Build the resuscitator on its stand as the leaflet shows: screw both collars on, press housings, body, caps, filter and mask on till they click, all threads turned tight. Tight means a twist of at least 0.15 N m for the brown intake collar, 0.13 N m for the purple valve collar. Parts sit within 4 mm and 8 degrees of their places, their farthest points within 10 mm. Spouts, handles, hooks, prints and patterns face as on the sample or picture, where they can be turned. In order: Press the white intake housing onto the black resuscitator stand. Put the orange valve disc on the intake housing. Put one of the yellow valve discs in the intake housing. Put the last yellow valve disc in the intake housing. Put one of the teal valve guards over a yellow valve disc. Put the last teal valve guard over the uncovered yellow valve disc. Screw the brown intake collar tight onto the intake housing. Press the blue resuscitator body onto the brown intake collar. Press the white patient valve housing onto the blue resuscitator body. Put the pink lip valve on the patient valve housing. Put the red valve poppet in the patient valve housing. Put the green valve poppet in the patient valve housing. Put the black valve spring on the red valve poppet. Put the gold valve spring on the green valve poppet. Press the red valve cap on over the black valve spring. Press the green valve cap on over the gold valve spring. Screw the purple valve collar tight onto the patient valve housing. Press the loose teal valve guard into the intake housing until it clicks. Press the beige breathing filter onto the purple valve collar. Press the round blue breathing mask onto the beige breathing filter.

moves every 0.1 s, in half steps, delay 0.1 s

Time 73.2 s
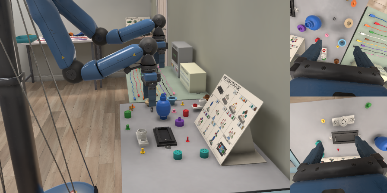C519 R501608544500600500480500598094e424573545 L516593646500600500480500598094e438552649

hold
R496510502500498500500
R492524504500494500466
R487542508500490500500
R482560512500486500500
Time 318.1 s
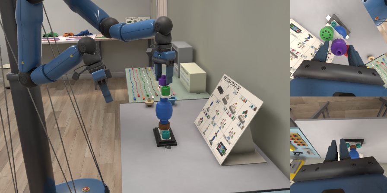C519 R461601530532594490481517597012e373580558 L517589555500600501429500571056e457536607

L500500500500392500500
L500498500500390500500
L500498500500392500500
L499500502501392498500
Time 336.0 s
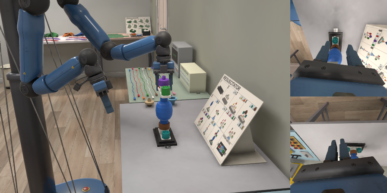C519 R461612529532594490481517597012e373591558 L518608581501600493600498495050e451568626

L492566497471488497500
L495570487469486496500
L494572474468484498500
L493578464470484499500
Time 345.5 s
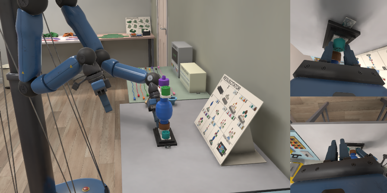C519 R459611530533594489481518597012e373591558 L516646564518581444595500530034e440579635

hold
L501524496
L501512498
L501506498
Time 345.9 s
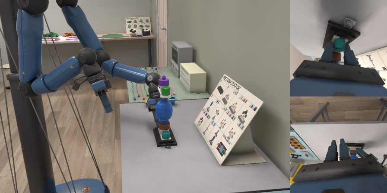C519 R460612530533594489481517597012e373591558 L516647564518581444596500530034e439579635

L501502498
hold
hold
L501502498
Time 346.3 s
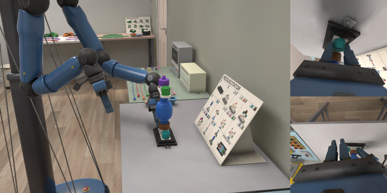C519 R460612530532594490481517597012e373591558 L516647564517581444596500529034e439580636

hold
L501502498502500501513
hold
hold
hold
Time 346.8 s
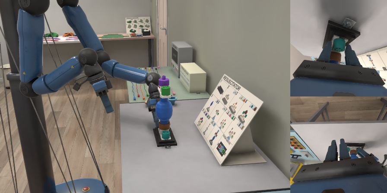C519 R461612530532594490481517597012e373591558 L516647564517581445596500530047e438580636

L500498500
L499486502
L497472501
L500466500
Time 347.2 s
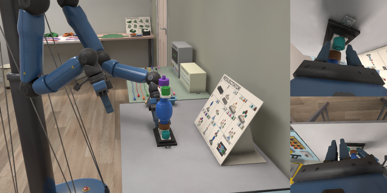C519 R461612530532594490481517597012e373591558 L516645564517582445596500530047e439580636

L500468500
L500480500
hold
hold
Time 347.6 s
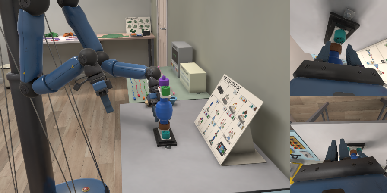C519 R461612530532594490481517597012e373591558 L516639564517582445596500530047e437581636

L496504517503496502500
L491508535507492504500
L486512556512486508500
L484512574514482512500
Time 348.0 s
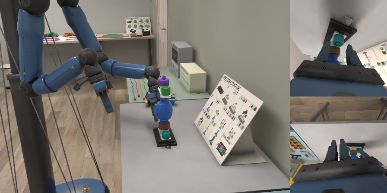C519 R461612530532594490481517597012e373591558 L515641570517584449594501534047e436582638

L484500588514478515500
L484488598513474516519
L484480603514472519500
L484478603514472519500
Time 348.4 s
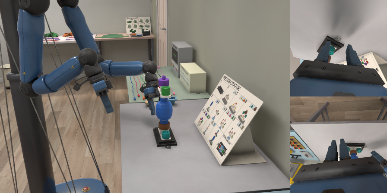C519 R461612530532594490481517597012e373591558 L511640590515591461586507551047e430586644

L485482601513472516500
L485488601513472516500
L485498601515472517500
L486506602516470516500
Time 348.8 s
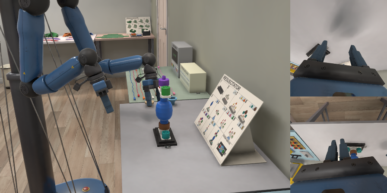C519 R461612530532594490481517597012e373591558 L508636612510596473571512569066e426588650

L485512604515470513500
L485516604517470511500
L484516603517470511500
L483514600517470511500
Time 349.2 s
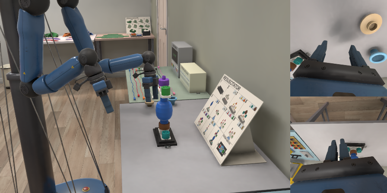C519 R461612530532594490481517597012e373591558 L504639635506599486552509585066e423590655

L488510589516474508500
L491506574514478507500
L492506555511484505500
L495506535506490502500
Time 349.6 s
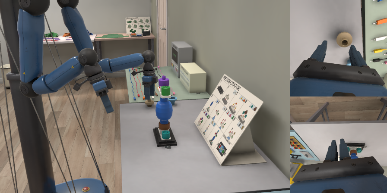C519 R461612530532594490481517597012e373591558 L502641654501600498535502594066e422590658

L498506518504496501500
hold
L498500499500500500500
hold
L500500500
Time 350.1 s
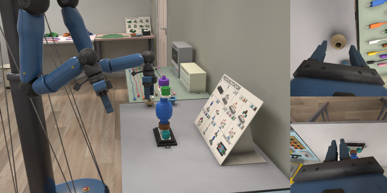C519 R461612530532594490481517597012e373591558 L501642657500600500532500595066e421590659

L501512498
L501526498
L500538500
L500544500
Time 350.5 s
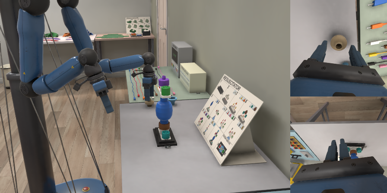C519 R461612530532594490481517597012e373591558 L501645657500600500532500595066e421590659

L500540500
L500528500
L500516500
L500506500
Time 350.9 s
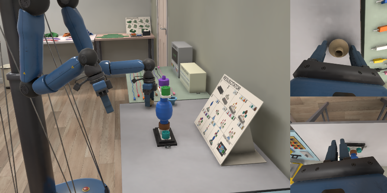C519 R461612530532594490481517597012e373591558 L501654657500600500532500595066e421590659

hold
L500500500500500500460
L500500500500500500460
L500500500500500500460
hold
L500498500500500500460
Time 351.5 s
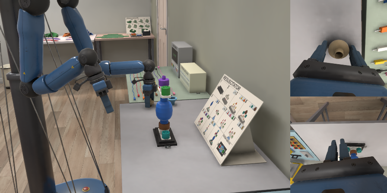C519 R461612530532594490481517597012e373591558 L501655657500600500532500595059e421590659

L500498500500500500490
L500500500500500500490
L500500500500500500490
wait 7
L500484493
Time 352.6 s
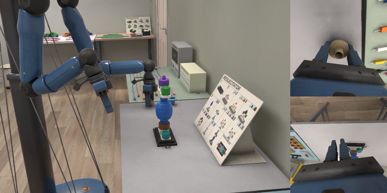C519 R461612530532594490481517597012e373591558 L501655657500600500532500595052e421590659

L501470481
L506462458
L511456437
L513448424
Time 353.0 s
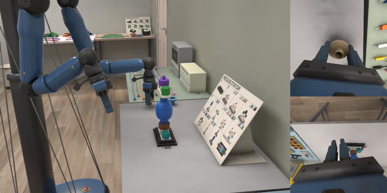C519 R461612530532594490481517597012e373591558 L502649652500600500532500595052e422590658

L513442417
L513444417
L513448424
L510458439
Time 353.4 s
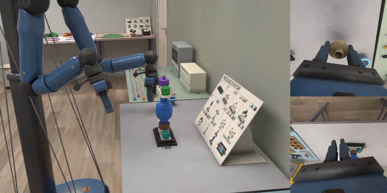C519 R461612530532594490481517597012e373591558 L505637634500600500532500595052e427588652

L507470454
L504484476
L502494494
hold
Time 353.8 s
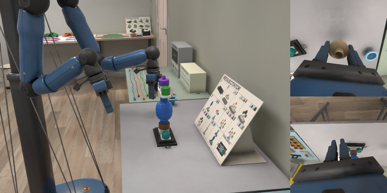C519 R461612530532594490481517597012e373591558 L507630624500600500532500595052e432586648

hold
hold
R500498500 L500498500
R500488500e500490500 L500488500e500490500
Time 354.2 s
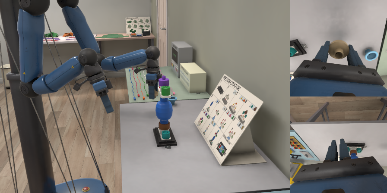C519 R461612530532594490481517597012e373591558 L507630624500600500532500595052e432586648

R500472500e500474500 L500472500e500474500
R500460500e500462500 L500460500e500462500
R500458500e500458500 L498458499e500458500
R500462500e497458501 L498462499e500458500
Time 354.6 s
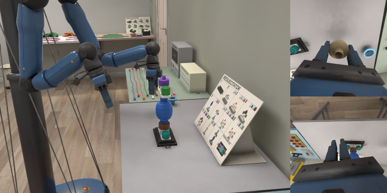C519 R461605530532594490481517597012e373586558 L507623624500600500532500595052e432581648

R500474500e497470501 L500474500e500470500
hold
hold
R500500500 L505490486
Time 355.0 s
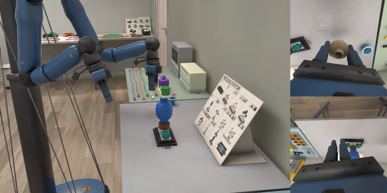C519 R461601530532594490481517597012e373580558 L507619624500600500532500595052e432575648

L509478470
L510466453
L514456440
L518448427
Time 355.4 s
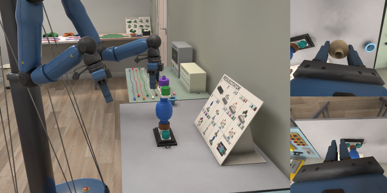C519 R461601530532594490481517597012e373580558 L509613616500600500532500595052e435573645

L521444420
L521442415
L520442414
L515442414
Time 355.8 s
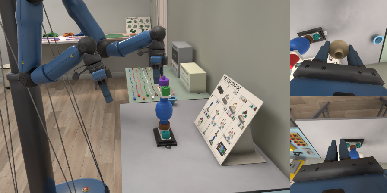C519 R461601530532594490481517597012e373580558 L513601598500600500532500595052e444566635

L515442414
L512442414498500499500
L510442415
L505442414
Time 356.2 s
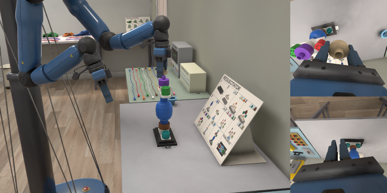C519 R461601530532594490481517597012e373580558 L516588579500600500532500595052e452554623

L501442416
L499456422
L500472432
L499490451
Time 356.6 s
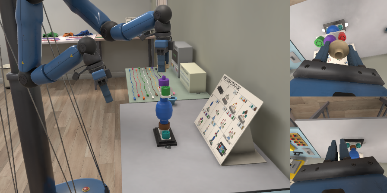C519 R461601530532594490481517597012e373580558 L517578561500600500532500595052e457541611

L499504470
L500508486
hold
hold
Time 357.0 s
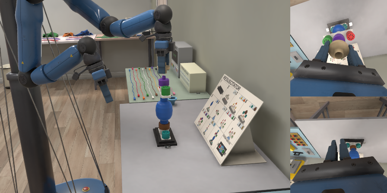C519 R461601530532594490481517597012e373580558 L517578555500600500532500595052e457535607

L499500502
hold
hold
L500502500
L500506500
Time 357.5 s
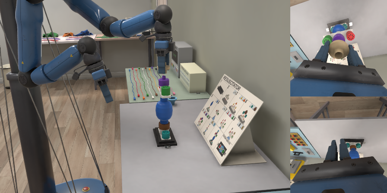C519 R461601530532594490481517597012e373580558 L517578555500600500532500595052e457535607

L500514500
L499522502
L499526502
L500524500
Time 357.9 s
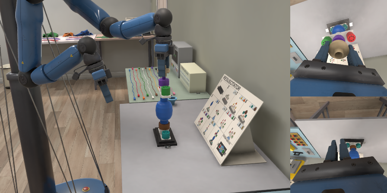C519 R461601530532594490481517597012e373580558 L517582555500600500532500595052e457536607

L500524500
L500526500
L499532502
L499542502
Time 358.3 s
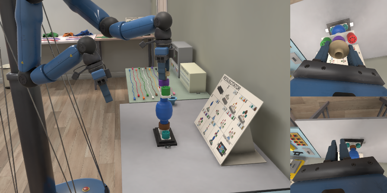C519 R460601530533594489481517597012e373580558 L517585555501600499532500595052e457536607

L501544503
L499542502502500504500
hold
L499542502
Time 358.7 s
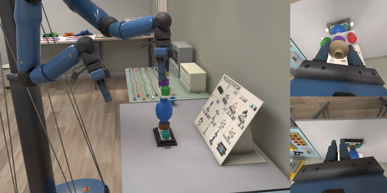C519 R460601530533594489481517597012e373580558 L517585555502600499532500595052e457535607

L499540502
L499526502502502504500
L499512502501504503500
L500504500
L500498500
